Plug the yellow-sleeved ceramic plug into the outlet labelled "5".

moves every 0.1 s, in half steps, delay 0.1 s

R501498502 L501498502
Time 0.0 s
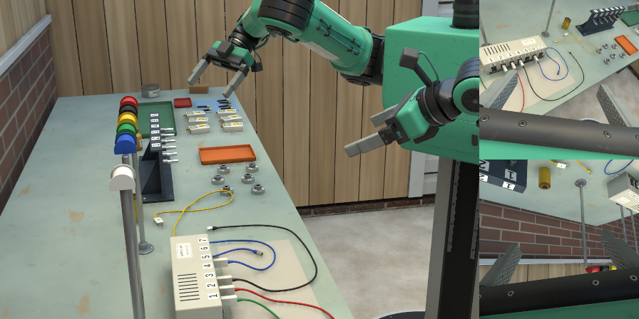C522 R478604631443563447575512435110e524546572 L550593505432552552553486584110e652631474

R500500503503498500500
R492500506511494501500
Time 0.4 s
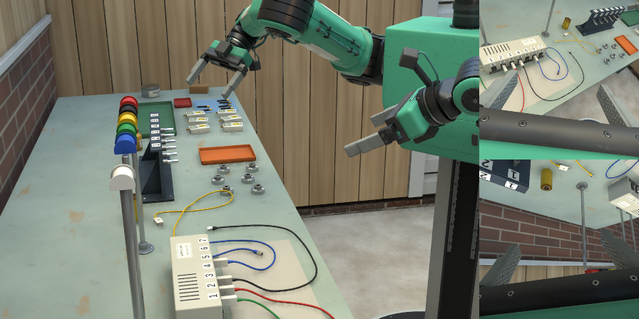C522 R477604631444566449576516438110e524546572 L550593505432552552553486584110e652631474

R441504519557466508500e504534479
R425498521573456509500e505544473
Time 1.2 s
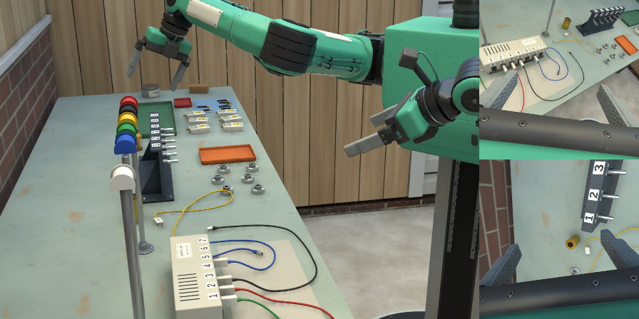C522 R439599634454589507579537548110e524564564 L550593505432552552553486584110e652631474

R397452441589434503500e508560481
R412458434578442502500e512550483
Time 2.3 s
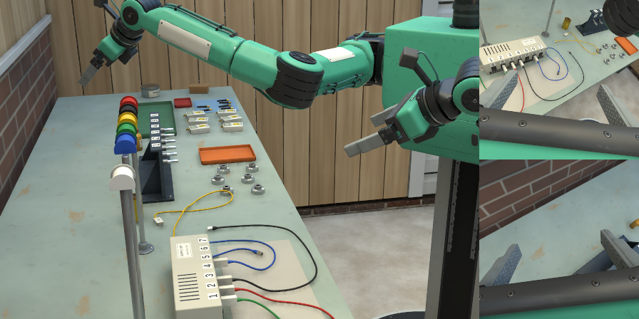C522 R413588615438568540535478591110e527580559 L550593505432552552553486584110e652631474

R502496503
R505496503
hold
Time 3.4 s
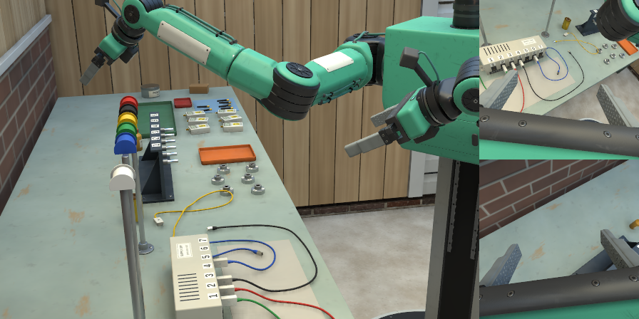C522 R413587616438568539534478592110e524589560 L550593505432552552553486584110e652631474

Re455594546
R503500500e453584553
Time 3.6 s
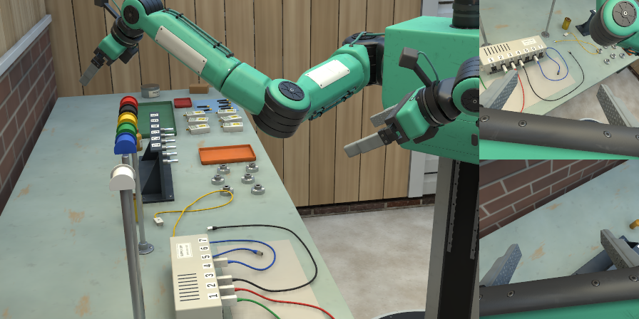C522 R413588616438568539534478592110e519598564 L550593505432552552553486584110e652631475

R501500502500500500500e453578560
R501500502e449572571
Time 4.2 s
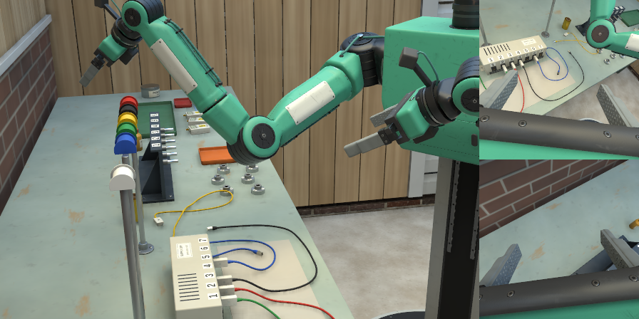C522 R413588615438568539534478591110e505622584 L550593505432552552553486584110e652631475

Re468522563
hold
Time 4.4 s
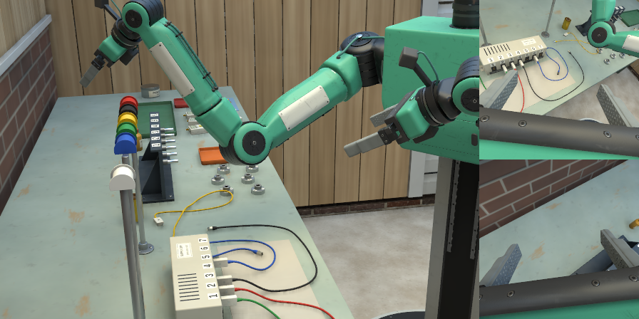C522 R413588616438568539534478591110e500626594 L550593505432552552553486584110e652631475

hold
R502494499501500502497
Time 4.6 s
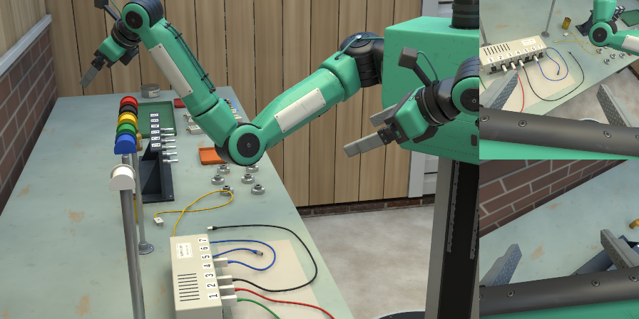C522 R413588616438568539534478592110e498627597 L550593505432552552553486584110e652631475

R495492497505496506500e508502488
R485488494510490513494e515508480
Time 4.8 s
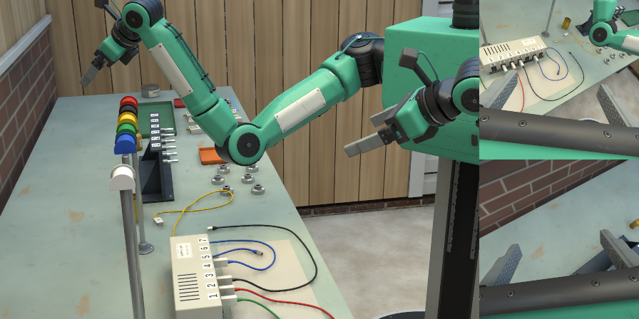C522 R413588615438568539534478591107e498627597 L550593505432552552553486584110e652631475

R476484489515484519500e515520490
R472480484519480524494
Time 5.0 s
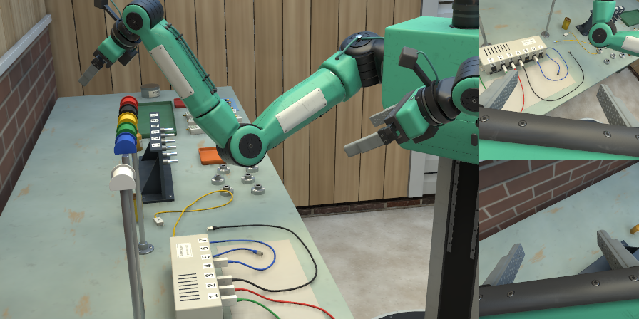C522 R411587615434564539532476592101e500628595 L550593505432552552553486584110e652631475

R469480484520478528500
R469480484520478528495
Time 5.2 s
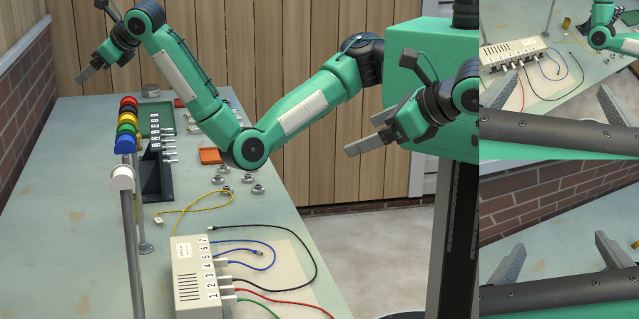C522 R408585613426556538527473592095e501630596 L550593505432552552553486584110e652631474

R468480482521478527500
R469478481521478527494
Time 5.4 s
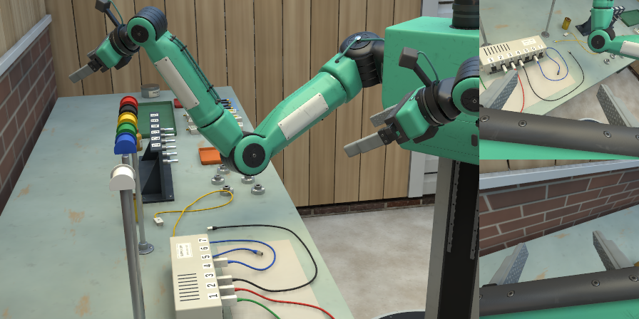C522 R404583611417543535522468592090e501636600 L550593505432552552553486584110e652631474

R471478480521478527500
R471478480520478528494
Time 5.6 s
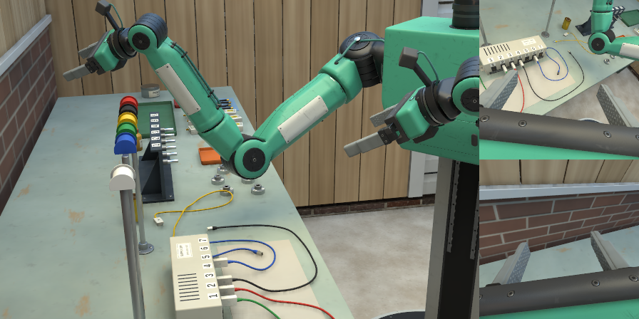C522 R401581609412535532519464591084e501638602 L550593505432552552553486584110e652631474

R471480480520478528500
R472478481521478527494
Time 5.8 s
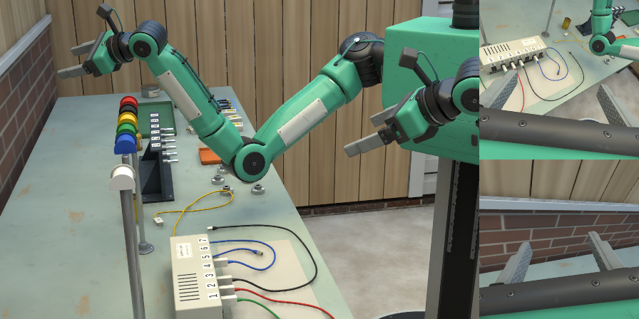C522 R397579606406521526515458589078e501642608 L550593505432552552553486584110e652632474

R473478478521478527500
R473480478521478527495
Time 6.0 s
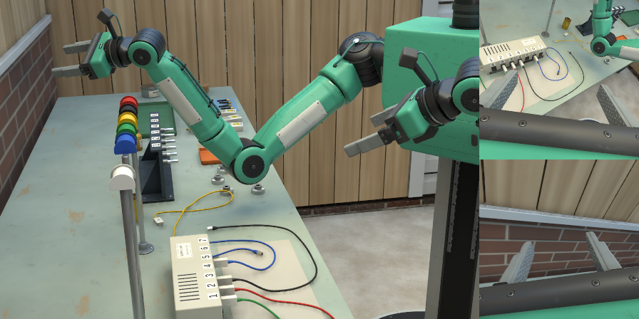C522 R395577605403513522513454588072e501643610 L550593505432552552553486584110e652632474

R475482479521476527500
R478484479523476525494
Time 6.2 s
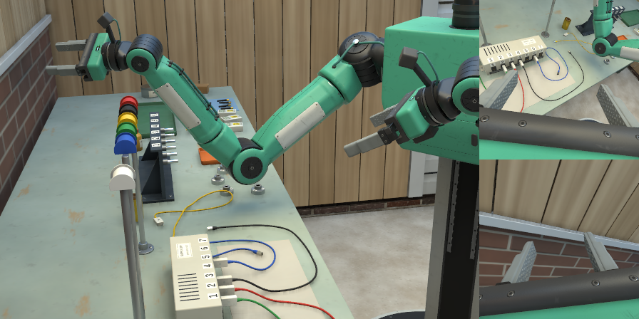C522 R391575602401499513511447584067e500646618 L550593505432552552553486584110e652632474

R483490478522474521500
R490500477522472515495
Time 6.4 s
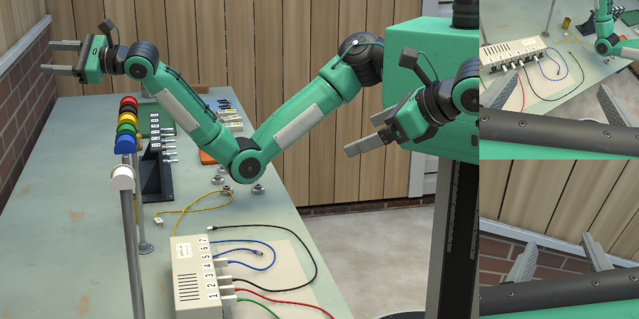C522 R389574600400492506510442581061e500647622 L550593505432552552553486584110e652632474

R501514479525472506500
R514528482526472497497
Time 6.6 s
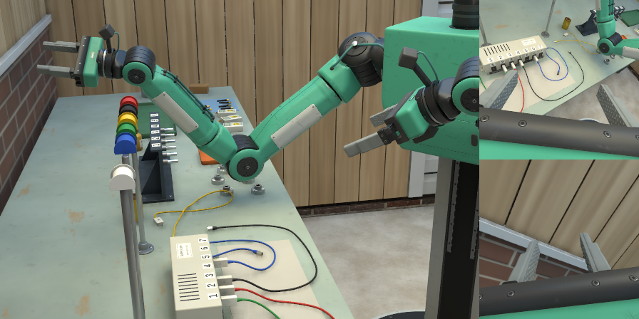C522 R387574597401486493504435576056e498648633 L550593505432552552553486584110e652632474

R524538486526472487500
R531548488524474481496
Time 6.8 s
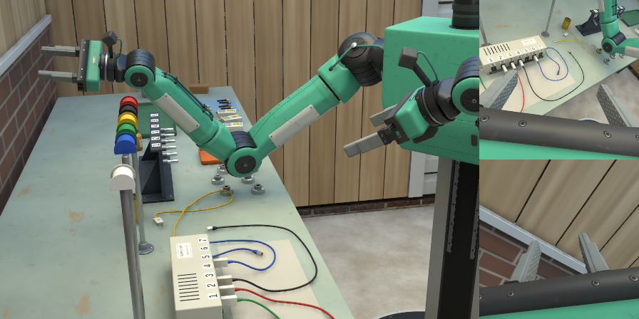C522 R388576596402487485498430571053e498649638 L550593505432552552553486584110e652632474

R534550488523476477500
R536552487524476476497
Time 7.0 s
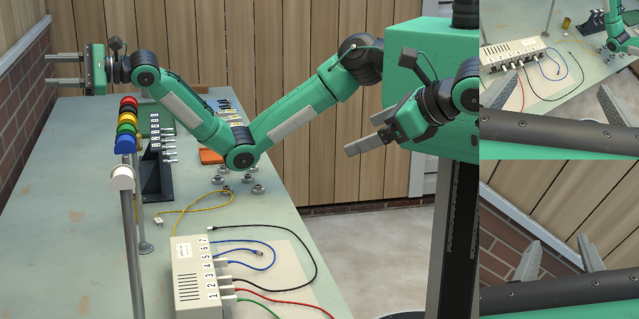C522 R391581594403495475487424564049e498648648 L550593505432552552553486584110e652632474

R537550489524476476500
R538550490523476477497e496474569
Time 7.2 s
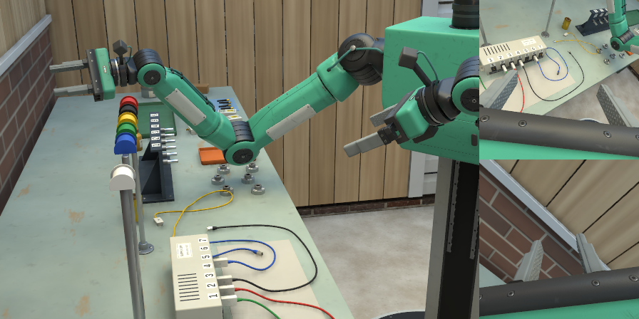C522 R394587593406506467476421556046e497647656 L550593505432552552553486584110e652632475

R537550491524476479500e497472561
R537550491524474479497
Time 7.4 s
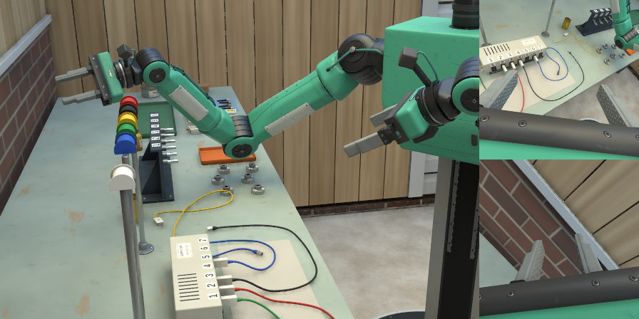C522 R398593592410516460465419547043e497644663 L550593505432552552553486584110e652632474

R538552490523476477500
R539552492524476476497
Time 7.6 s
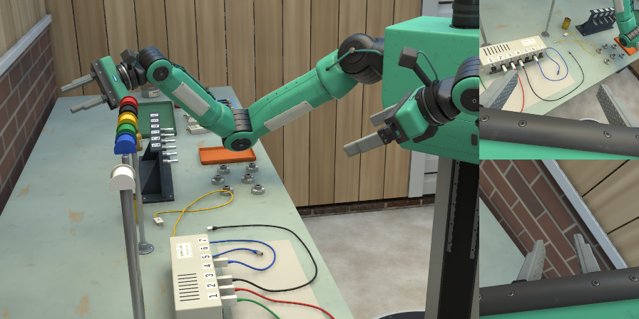C522 R402598591415526454455418536040e497642669 L550593505432552552553486584110e652631475

R542554495524478476500
R544556498524480476500
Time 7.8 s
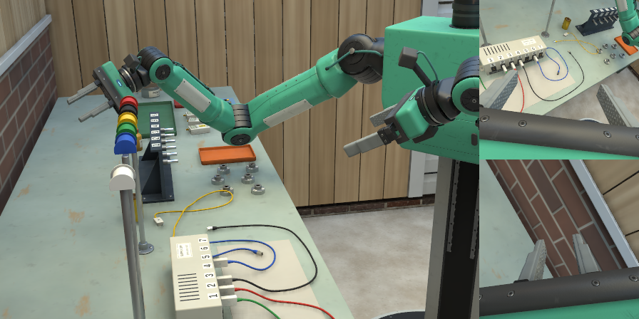C522 R405604589422537450446420525037e497639673 L550593505432552552553486584110e652631475

R547562501527482476500
R549566504529486475500
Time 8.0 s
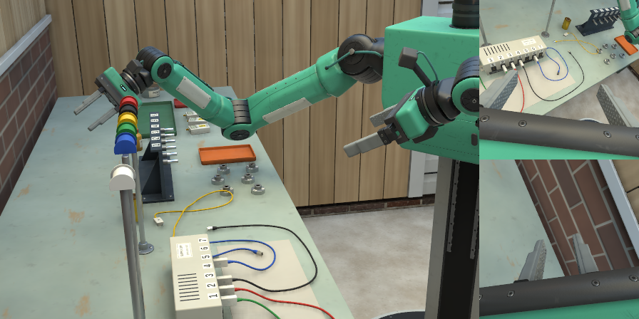C522 R411612589431551448436424511037e497636678 L550593505432552552553486584110e652631475

R555570508529490475500
R556572509529492472500
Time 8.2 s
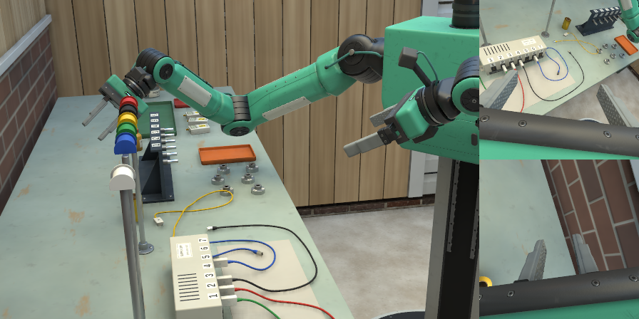C522 R414617589437559450431428502037e497635679 L550593505432552552553486584110e652631475

R557572511530492474500e498496501
R557572511530492474500
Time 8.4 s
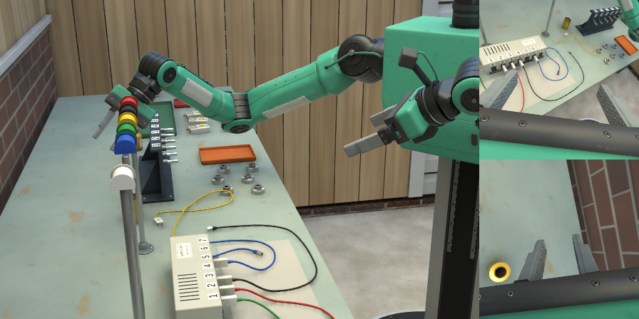C522 R420625590445570455424435493037e497634681 L550593505432552552553486584110e652631475

R558574512530492474500
R557572514530494474500
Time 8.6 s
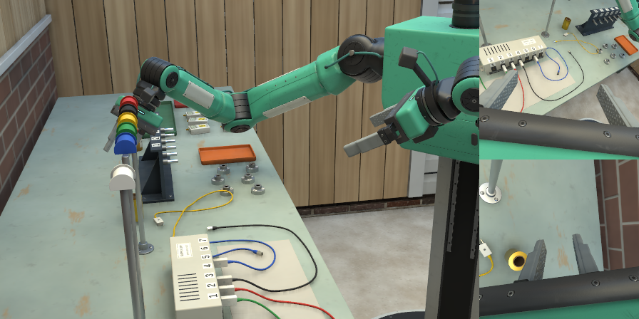C522 R426633591453579461419444484037e497634681 L550593505432552552553486584110e652631475

R558572515530494474500
R557570514529494475500
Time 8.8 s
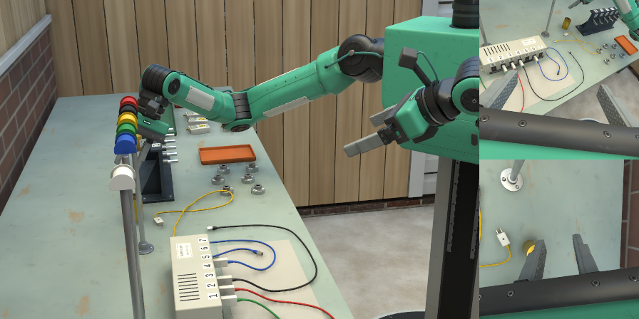C522 R432641593461587469415454476037e497633681 L550593505432552552553486584110e652631475

R551568513529492475500
R544568514530492474500
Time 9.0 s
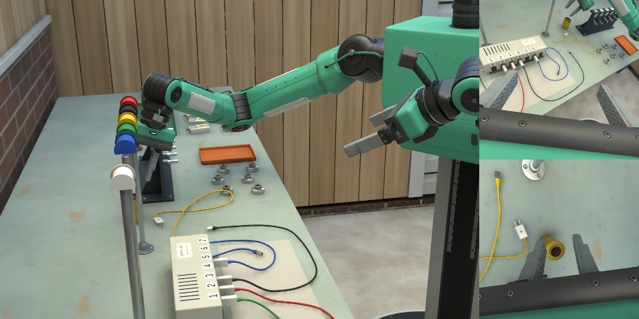C522 R437649594470593478411465470037e497633680 L550593505432552552553486584110e652631475

R536568513530494474500
R527566512529494475500e485494471
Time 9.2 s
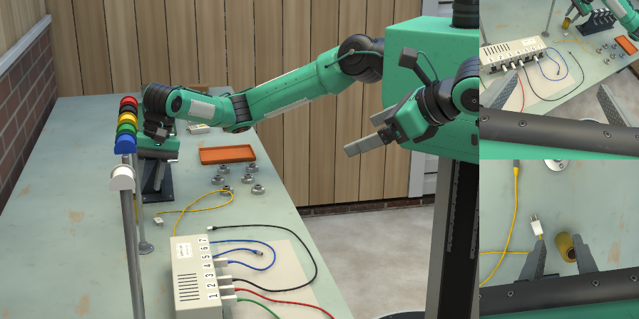C522 R442656595480597487410476464037e496634679 L550593505432552552553486584110e652631475

R519554511524494479500e481480479
R511540511519496482500e482478484
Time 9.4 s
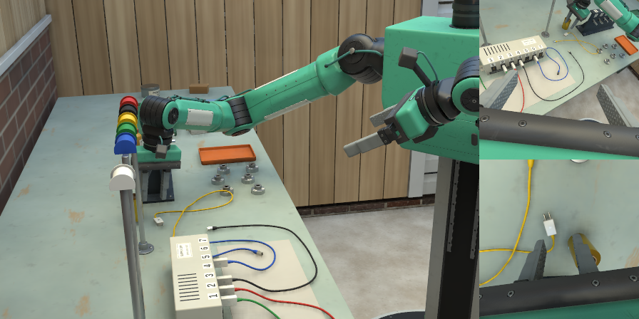C522 R445664596489599497409489460037e495634676 L550593505432552552553486584110e652631475

R509522508e490490487
R505506503503500498500e497498492
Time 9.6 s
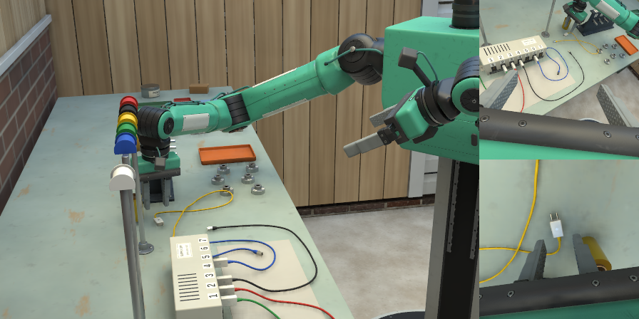C522 R446669597496600505409498458037e493631675 L550593505432552552553486584110e652632474

hold
hold
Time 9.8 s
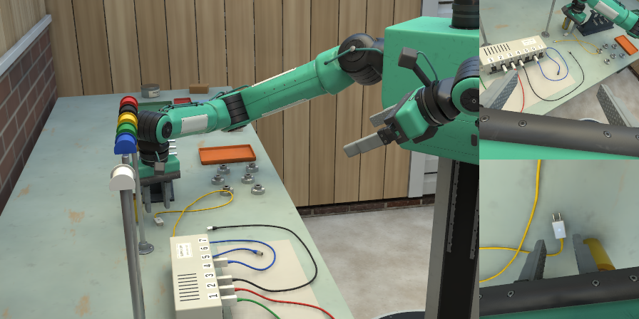C522 R446670598497600506409500458037e493631674 L550593505432552552553486584110e652631474

hold
hold
R502496499
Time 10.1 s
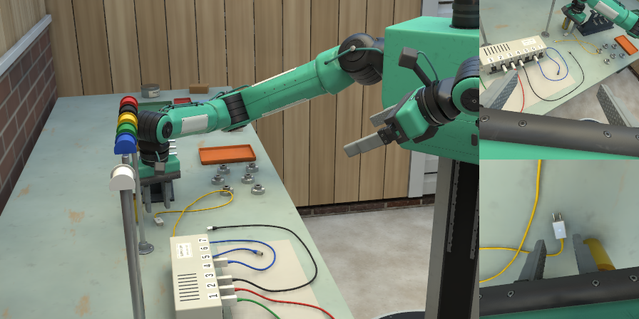C522 R446670598497600506409500458037e493631674 L550593505432552552553486584110e652631475

hold
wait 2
R503518498500498500495
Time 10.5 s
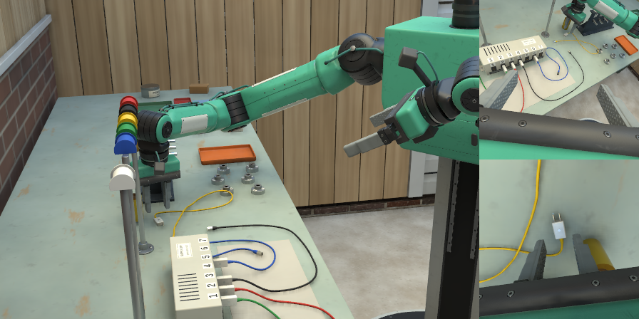C522 R446670598497600506409500458037e493631674 L550593505432552552553486584110e652631475

R502536496
R503542498
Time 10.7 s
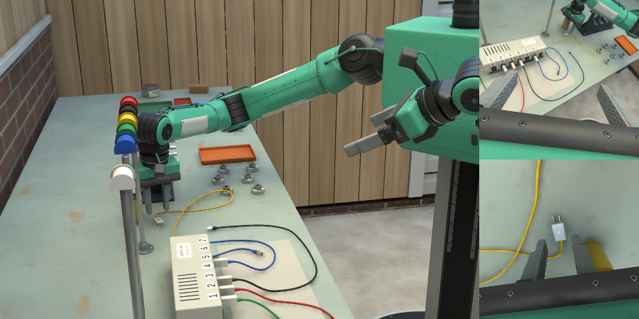C522 R446672597497600506410500457032e493631674 L550593505432552552553486584110e652631475

R502532499
R501516502
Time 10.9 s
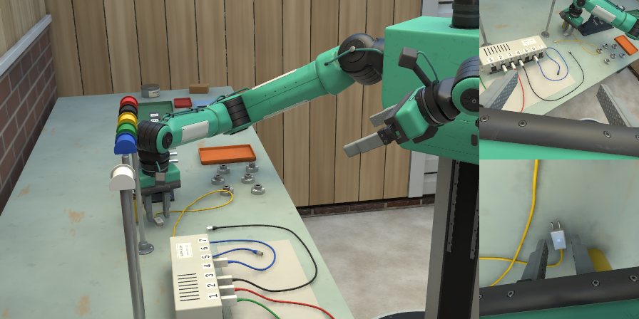C522 R446677597497600506410500457032e494633674 L550593505432552552553486584110e652631475

R501504502
hold
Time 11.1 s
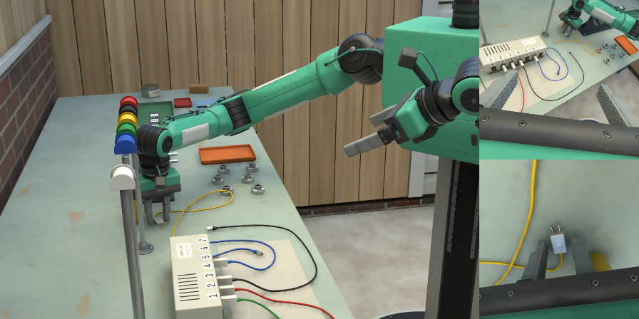C522 R446678597497600506410500457032e494634674 L550593505432552552553486584110e652631475

R503498500500500500468
hold
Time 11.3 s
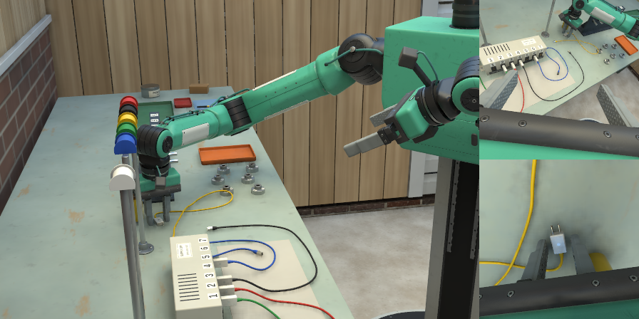C522 R446678597497600506410500457032e494634674 L550593505432552552553486584110e652631475

R503496500
hold
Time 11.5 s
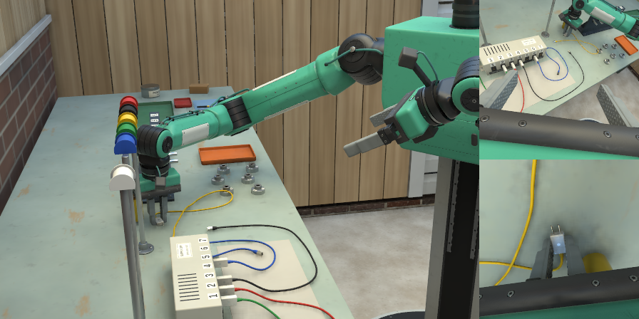C522 R446678597497600506410500457017e494634674 L550593505432552552553486584110e652631475

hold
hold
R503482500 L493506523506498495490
